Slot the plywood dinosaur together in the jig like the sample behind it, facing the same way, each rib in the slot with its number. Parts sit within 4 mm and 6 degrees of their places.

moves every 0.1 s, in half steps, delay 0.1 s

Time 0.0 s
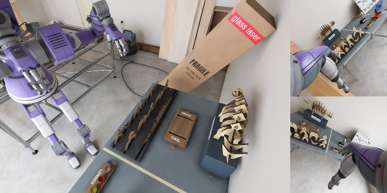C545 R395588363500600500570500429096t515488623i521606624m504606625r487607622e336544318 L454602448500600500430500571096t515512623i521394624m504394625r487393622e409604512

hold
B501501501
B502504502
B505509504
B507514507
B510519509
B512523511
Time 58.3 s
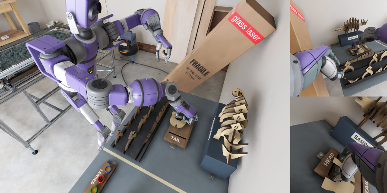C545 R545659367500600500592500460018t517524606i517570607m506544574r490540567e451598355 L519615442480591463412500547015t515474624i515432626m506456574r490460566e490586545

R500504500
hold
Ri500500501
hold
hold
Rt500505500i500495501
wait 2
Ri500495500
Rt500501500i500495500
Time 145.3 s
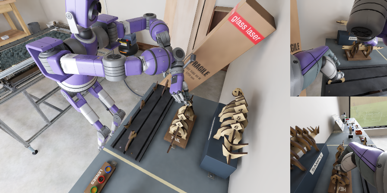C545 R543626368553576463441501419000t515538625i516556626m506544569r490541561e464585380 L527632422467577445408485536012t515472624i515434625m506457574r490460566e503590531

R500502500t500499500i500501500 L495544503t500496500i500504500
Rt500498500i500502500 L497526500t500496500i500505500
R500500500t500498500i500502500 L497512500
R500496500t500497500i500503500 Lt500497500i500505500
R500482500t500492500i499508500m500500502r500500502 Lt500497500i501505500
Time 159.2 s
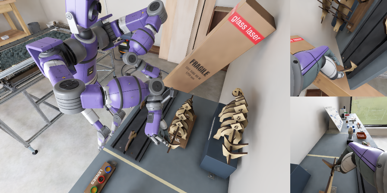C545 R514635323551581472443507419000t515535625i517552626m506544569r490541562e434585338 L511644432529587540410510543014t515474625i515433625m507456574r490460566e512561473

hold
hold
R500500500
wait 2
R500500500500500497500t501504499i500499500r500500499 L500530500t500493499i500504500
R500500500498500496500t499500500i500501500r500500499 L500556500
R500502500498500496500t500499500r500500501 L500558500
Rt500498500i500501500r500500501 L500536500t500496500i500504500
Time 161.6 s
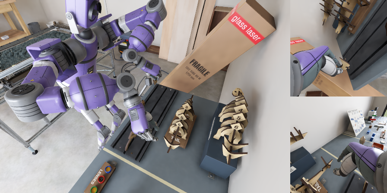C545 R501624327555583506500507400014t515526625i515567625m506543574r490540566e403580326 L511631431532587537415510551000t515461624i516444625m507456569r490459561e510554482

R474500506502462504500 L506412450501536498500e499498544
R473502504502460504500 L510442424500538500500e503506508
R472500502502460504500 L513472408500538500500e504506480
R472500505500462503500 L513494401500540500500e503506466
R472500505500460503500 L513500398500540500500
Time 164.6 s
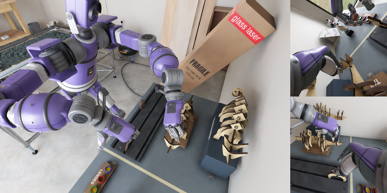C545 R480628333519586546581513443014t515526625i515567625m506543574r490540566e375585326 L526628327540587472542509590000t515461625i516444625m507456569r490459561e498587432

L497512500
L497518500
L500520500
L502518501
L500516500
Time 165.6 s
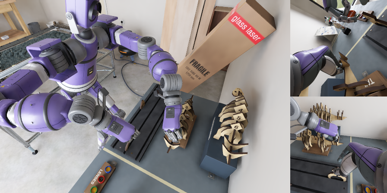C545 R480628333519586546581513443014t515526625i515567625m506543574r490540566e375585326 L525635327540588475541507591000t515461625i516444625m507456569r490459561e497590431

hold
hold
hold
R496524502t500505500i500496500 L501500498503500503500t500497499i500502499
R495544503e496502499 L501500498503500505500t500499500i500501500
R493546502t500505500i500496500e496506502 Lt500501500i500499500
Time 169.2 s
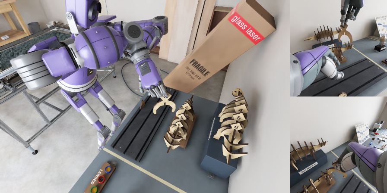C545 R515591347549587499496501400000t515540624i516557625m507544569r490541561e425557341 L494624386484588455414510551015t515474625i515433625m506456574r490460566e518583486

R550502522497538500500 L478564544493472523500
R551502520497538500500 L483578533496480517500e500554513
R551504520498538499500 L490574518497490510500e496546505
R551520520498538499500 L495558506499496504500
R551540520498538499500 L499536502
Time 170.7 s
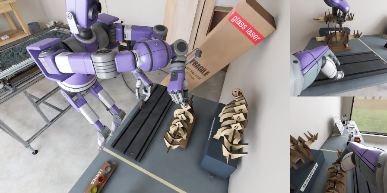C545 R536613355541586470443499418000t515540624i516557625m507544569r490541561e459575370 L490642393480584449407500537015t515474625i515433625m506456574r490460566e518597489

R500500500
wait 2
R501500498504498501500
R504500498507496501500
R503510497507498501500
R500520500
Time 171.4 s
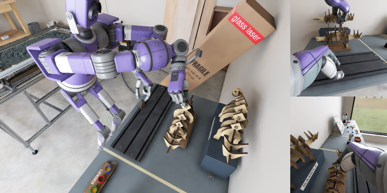C545 R536614355541587474445501417000t515540624i516557625m507544569r490541561e459575370 L490642393480584449407501537015t515474625i515433625m506456574r490460566e518597489

R500524500
R500522500
R500522500
R500524500
R500520500
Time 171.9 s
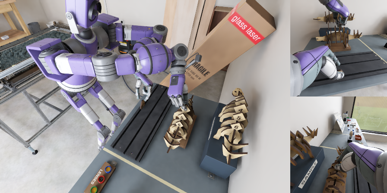C545 R536619355541588474444502417000t515540624i516557625m507544569r490541561e459578369 L490642393480584449407501537015t515474625i515433625m506456574r490460566e518597489

R500512500
R500506500
hold
hold
hold
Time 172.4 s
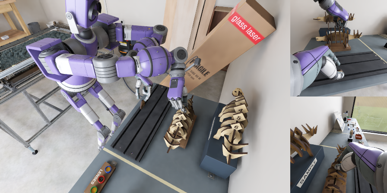C545 R536622355541588474444502417000t515540624i516557625m507544569r490541561e459579369 L490642393480584449407501537015t515474625i515433625m506456574r490460566e518597489

hold
R500500500497500497500t500502499i500497499 L500522500t500493500i500505500
R500500500497500495500t499500500i500499500 L500542500
Rt500499500i500501500 L500544500i500505500
R500500500t500498500i500502500 L500526500t500494500i500506500
Ri500503500 L500512500t500495500i500505500
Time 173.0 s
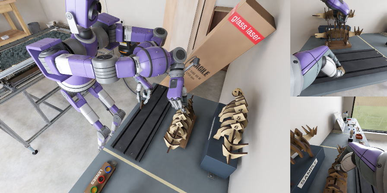C545 R536622355543586473444502417000t515538625i516558625m507544569r490541561e459579368 L490649393480584449407500537005t515467625i516438626m506456574r490460566e517602489

R499496502t500497500i499503500 Lt500494500i500506500
R498482499t500494500i499504500m500500502r500500502 Lt500494500i501506500
R496466499500498500500i499502500r500499503 Lt500494500i501506500
R482452493499488502500i500501500m500500502r500499504 Lt500497499i500503499
R466450487499478502500m500500502 Lt501493497i501507497m500500499r500500499
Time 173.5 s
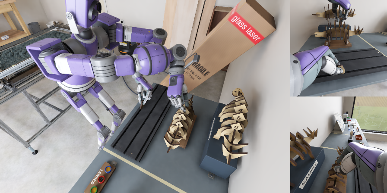C545 R535616355544586474447501415006t515532625i515562625m507544571r490540564e457575366 L490650393480584449407501537000t515461626i516444627m506456574r490460566e517602489

R450464478499468502500m500500502r500500502 Li501507497m500500497r500500497
R437486475500462503500m500500502 Lt501491498i501508498
R430498474500458503500m500500502 L502490501m500500497r500500497
R430500474500460503500 L503480503500498503500m500500497r500500497
R430500474499460504500 L511478512497492510500e500482518
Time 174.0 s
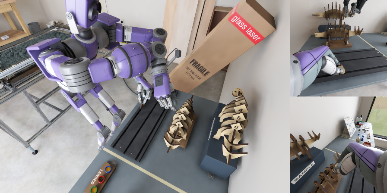C545 R520611349549587488477500403006t515532624i516562625m507544573r490540566e437570344 L490648393480584449407500537000t515461625i516444626m506456570r490460562e517601490

R428500473499458504500 L520484523494484519500t501493497m500500497r500499498
R431500476500458503500 L528490532492480528500
R431500476500460503500 L531494537491478532500
R430500474499460504500 L534498540491476532500
R431500476499460504500 L534498537490476531500
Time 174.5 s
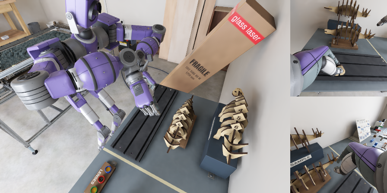C545 R502611343547588505512498401006t515532624i516562625m507544574r490540566e410572329 L497645400472574439404480521000t515461625i516444626m506456567r490459560e515600504

R431500473500458503500 L537498534490478531500
R433500474500460503500 L538500532491478532500e480490557
R431500473499458502500 L541498532491476532500e480488554
R433500474500458503500 L539498531491476532500e480492548
R434500473500460503500 L540498527490476531500e481494541
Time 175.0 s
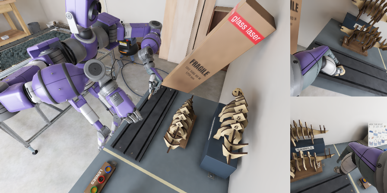C545 R483611337540589522550499414006t515532624i516562625m507544574r490540566e381579325 L507644409467558426412453503000t515461625i516444626m506456567r490459560e510599518

R433498474500460503500 L543498524490478531500
R433500474497458503500 L546500520490478531500
R433500474497458503500 L545500518491478532500
R433500474499458504500 L548500515491476532500
R436502474500458503500 L551498512491476532500
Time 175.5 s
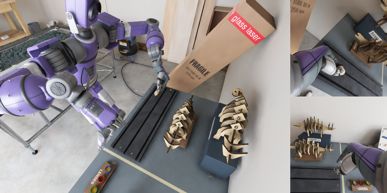C545 R467611331529590532575499434006t515532624i516562625m507544574r490540566e360585330 L518643413468543416427433493000t515461625i516444626m506456567r490459560e506597525

R443508478499462502500 L550498509491476532500
R455516482499468502500 L551498504490476531500
R472520489499480502500 L554500501490476531500
R490520497500492503500 L555500500491478529500
L558498497491478532500
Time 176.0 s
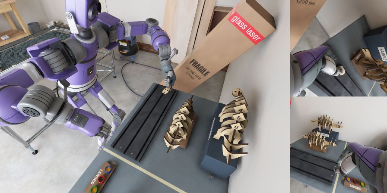C545 R457615328521591537588499452006t515532624i516562625m507544574r490540566e353588333 L531642414477528407450414487000t515461625i516444626m506456567r490459560e506598525

L561498494491476532500
R500500500 L560498491491476532500e513500479
L560498488490476531500
L564498486490476531500
L563498485491476529500
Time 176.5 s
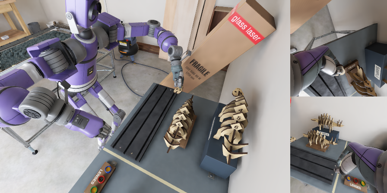C545 R457615328520591537588500452006t515532624i516562625m507544574r490540566e353588333 L549641411493514401482402488000t515461625i516444626m506456567r490459560e509599519

L564498484491476529500
L561498481492478530500
L549498476492480528500
L535498475493482523500
L517500477495488515500
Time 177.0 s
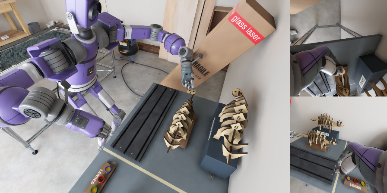C545 R457615328520591537588500452006t515532624i516562625m507544574r490540566e353588333 L562640406507507400506400493000t515461625i516444626m506456567r490459560e513602509

L503500481
L496500489
hold
hold
hold
Li502509497m500500499r500500499
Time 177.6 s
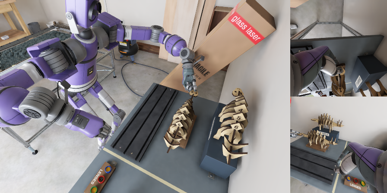C545 R457615328520591537588500452006t515532624i516562625m507544574r490540566e353588333 L562640403509507401509401494000t515461625i516444626m506456567r490459560e514603507

hold
hold
L495498488504500498500
L491498479507500498500
L488496474
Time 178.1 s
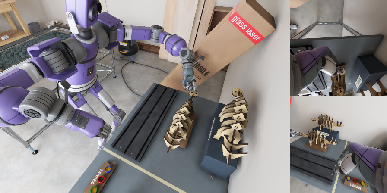C545 R457615328520591537588500452006t515532624i516562625m507544574r490540566e353588333 L561640401509509401508401492000t515462625i517445626m506456566r490459559e514602506

L490498478e506488487
L488500480e505490488
L490500481
L490500484
R500502500 L493500486
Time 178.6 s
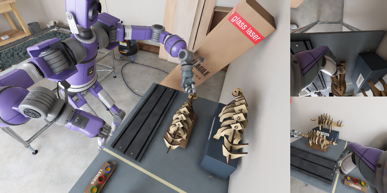C545 R457615328520591537588500452006t515532624i516562625m507544574r490540566e353588333 L558640396509510401508401491000t515462625i517445626m506456566r490459559e515600503

hold
hold
hold
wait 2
L500500500501496498500t501496499i500504499
L499500502501494498500t500499500i500501500
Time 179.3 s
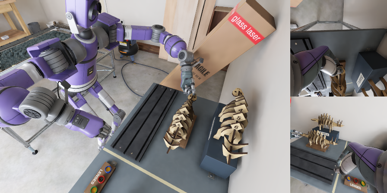C545 R457615328520591537588500452006t515532624i516562625m507544574r490540566e353588333 L558640395509510401508401491000t515462625i517445626m506456566r490459559e515600502

Lt500501500i500499500
L500500500t500502500i500499500
Lt500502500i500498500
L502500501t500503500i500497500
L505500512t500507499i499492499m500500502r500501503
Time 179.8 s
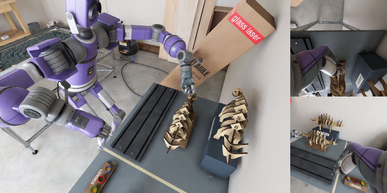C545 R457615328520591537588500452006t515532624i516562625m507544574r490540566e353588333 L558640395511510401507401491000t515464625i517443626m506456566r490459559e515600503

L511498528t500510499i499490499m500500505r500501505
L507492548m500500505r500501505
L493482560t500505500m500500505r500500504
L463466558500502500500t500501500i499499500m500500502
L438454545m500500502
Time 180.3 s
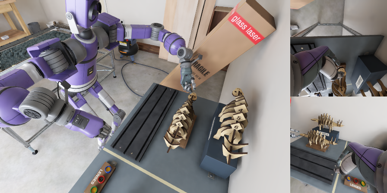C545 R457615328520591537588500452006t515532624i516562625m507544574r490540566e353588333 L557636407511510401507401491015t515474624i516433625m506456573r490460565e512598513

L425450536500504500500r500500501
L426454531
L446468523m500500501
L468482512499502502500
L488492505
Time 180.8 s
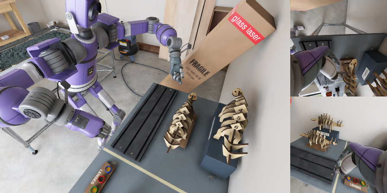C545 R457615328520591537588500452006t515532624i516562625m507544574r490540566e353588333 L541627414510510401507401491014t515474624i515433625m506456574r490460566e507594525

hold
hold
hold
hold
hold
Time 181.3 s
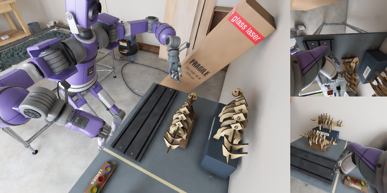C545 R457615328520591537588500452006t515532624i516562625m507544574r490540566e353588333 L541626414509510401507401491014t515474624i515433625m506456574r490460566e506594526

hold
hold
hold
hold
hold
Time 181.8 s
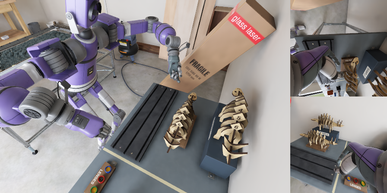C545 R457615328520591537588500452006t515532624i516562625m507544574r490540566e353588333 L541626414509510401507401491014t515474624i515433625m506456574r490460566e506594526

done
